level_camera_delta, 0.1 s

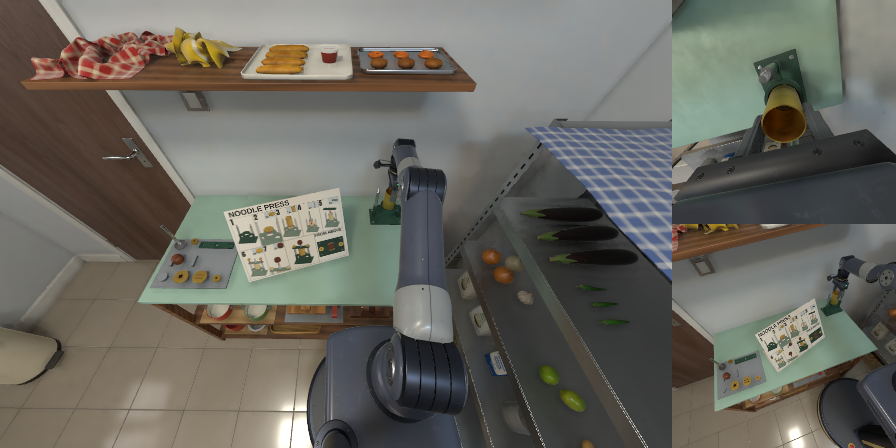R 243 690 712, -1 100 1, 1 -1 100, 54. Base. Head 0 52. Camera 849, 0 79 62, 100 0 0

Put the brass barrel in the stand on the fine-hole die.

R500504500500500500490 B500500500
